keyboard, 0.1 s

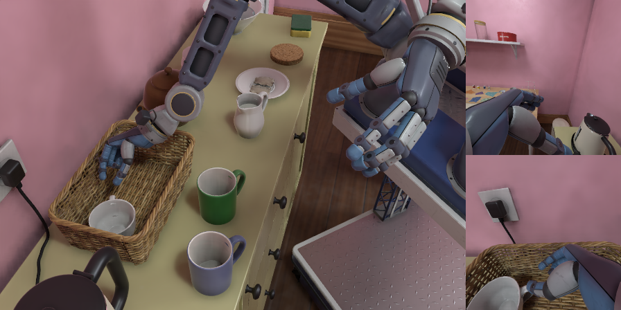R -246 670 618, -32 61 -73, -83 20 53, 15, tips 13 20 105, 13 58 105, 6 36 62, -9 34 55. L 118 311 363, -80 59 -8, -6 5 100, 81, tips 13 10 103, 18 -89 104, 3 -89 105, -11 -90 102. Camera 762, 0 70 71, 100 0 0

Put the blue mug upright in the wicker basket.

R> d6 r19 s4 x1
